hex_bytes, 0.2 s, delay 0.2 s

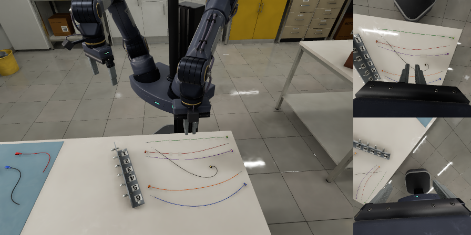R -272 379 674, 0 100 0, -75 0 66, 110. L 44 483 488, 1 100 1, 99 -1 10, 14. Camera 634, 0 66 75, 100 0 0

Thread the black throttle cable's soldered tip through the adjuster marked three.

8008008008008008000007D57139C281680850BDE6
